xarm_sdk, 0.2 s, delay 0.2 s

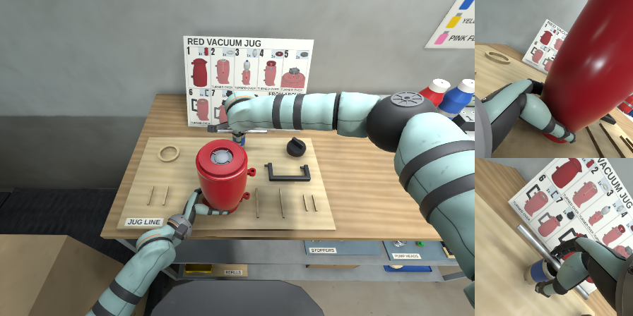R 583 -4 927, 0 -2 -100, 100 -1 0, 55, tips 13 5 104, 20 73 105, 5 74 105. L 380 45 890, 29 -93 -24, -95 -30 0, 78, tips 11 4 105, 17 -88 103, 3 -86 106. Base. Head 0 48. Camera 108 1 1419, 61 0 -79, 0 -100 0
right.set_servo_cartesian([583.3, -4.3, 926.6, 179.8, 1.4, 89.4])
right.set_gripper_position(584)
right.move_thumb(12.7, 5.3, 104.0)
right.move_index(20.2, 72.9, 105.1)
right.move_middle(5.2, 73.7, 105.2)
left.set_servo_cartesian([380.0, 44.8, 889.8, -179.6, -76.3, -73.1])
left.set_gripper_position(823)
left.move_thumb(11.1, 3.8, 104.8)
left.move_index(17.0, -88.1, 103.2)
left.move_middle(2.6, -85.7, 106.4)
base.move(0.0, 0.0, 0.0)
head.move(0.0, 48.0)

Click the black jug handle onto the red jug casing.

right.set_servo_cartesian([583.6, -3.6, 962.1, 179.8, 1.4, 89.4])
right.set_gripper_position(586)
right.move_thumb(12.8, 5.1, 104.0)
right.move_index(20.2, 73.2, 105.1)
right.move_middle(5.2, 73.9, 105.2)
left.set_servo_cartesian([379.8, 44.9, 890.1, -179.8, -76.2, -72.9])
left.set_gripper_position(660)
left.move_thumb(13.9, -50.2, 98.0)
left.move_index(18.3, -61.9, 105.4)
left.move_middle(3.1, -53.9, 101.9)
base.move(0.1, 0.0, 0.0)
